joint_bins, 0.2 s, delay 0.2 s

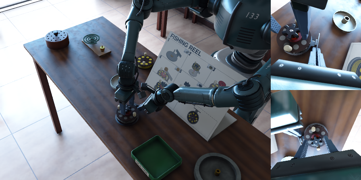R joints 92 17 -118 66 -76 66 114, 562 -124 69, 1 0 -100, 93 36 0, 54. L joints 77 8 -113 79 -108 25 -166, 487 -123 20, 23 -59 -77, -93 -36 0, 3. Torso joints 435. Base. Camera 1029 544 949, -44 -58 -69, -80 60 0

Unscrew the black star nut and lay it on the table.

128 128 128 127 128 128 128 0 128 128 128 128 128 128 128 1 128 128 128 128
